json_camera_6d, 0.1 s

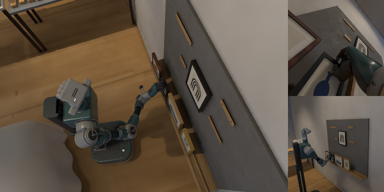R 160 -86 1599, 96 -26 12, -3 -49 -87, 2, tips 18 34 106, 19 59 108, 6 43 69, -10 40 61, -21 40 55. Base. Camera 2326, -7 -38 -92
{"arm": {"position": [0.160, -0.086, 1.599], "rotation": [-0.282, -0.830, 0.482, -0.028, -0.495, -0.869], "gripper": 0.002, "thumb": [0.018, 0.034, 0.106], "index": [0.019, 0.059, 0.108], "middle": [0.006, 0.043, 0.069], "ring": [-0.010, 0.040, 0.061], "little": [-0.021, 0.040, 0.055]}, "base": [0.000, 0.000, 0.000]}

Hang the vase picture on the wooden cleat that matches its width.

{"arm": {"position": [0.160, -0.086, 1.600], "rotation": [-0.282, -0.829, 0.483, -0.028, -0.496, -0.868], "gripper": 0.000, "thumb": [0.018, 0.041, 0.102], "index": [0.020, 0.049, 0.103], "middle": [0.006, 0.043, 0.066], "ring": [-0.010, 0.040, 0.058], "little": [-0.021, 0.041, 0.054]}, "base": [0.000, 0.000, 0.000]}
